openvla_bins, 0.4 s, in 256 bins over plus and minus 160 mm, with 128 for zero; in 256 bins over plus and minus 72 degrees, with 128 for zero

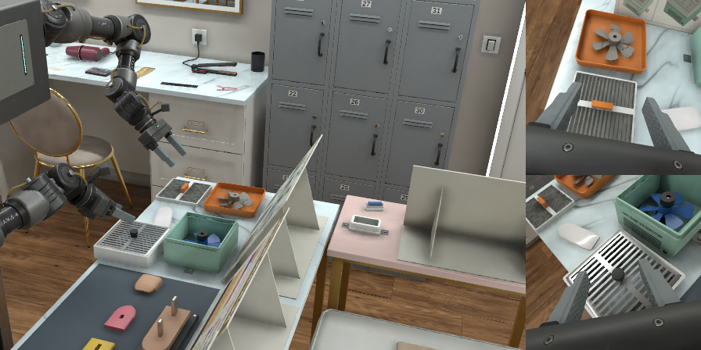R -360 98 1588, 56 39 73, 63 36 -68, 60. L -264 -55 1885, 67 73 13, -30 43 -85, 75. Camera 917, 5 -90 -44

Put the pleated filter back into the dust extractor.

128 128 128 128 128 128 139 125 147 144 126 127 127 173
